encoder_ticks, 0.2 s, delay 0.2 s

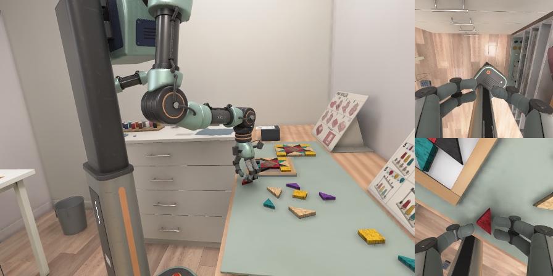R joints -20 2 101 2 -81 104, 294 -248 24, 0 0 -100, -24 -97 0, 29, tips 0 -24 130, 12 22 130, -12 22 130. L joints -24 39 134 36 -101 152, 287 316 211, 1 0 -100, 58 -81 1, 22, tips 0 20 130, 12 -19 131, -12 -19 130. Torso joints 919. Base. Camera -330 -791 390, 62 75 -24, 75 -66 -8
1816,2074,3200,2074,1128,3236,29,0,-24,130,12,22,130,-12,22,130,1773,2490,3567,2454,903,3772,22,0,20,130,12,-19,131,-12,-19,130,919,0,0,2048

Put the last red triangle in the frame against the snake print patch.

1823,2073,3173,2073,1149,3235,18,0,-18,130,12,17,130,-12,17,130,1773,2490,3567,2454,903,3772,22,0,20,130,12,-18,131,-12,-18,130,919,0,0,2048
